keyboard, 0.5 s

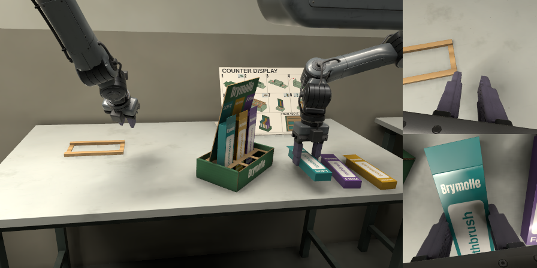R 341 424 944, -1 100 0, 98 1 17, 51. L -227 334 1009, 1 72 69, 98 14 -16, 26. Base. Camera 481, 1 34 94, 100 -3 0

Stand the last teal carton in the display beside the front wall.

R> a6 r35 s3 i10 q5 j12 x2
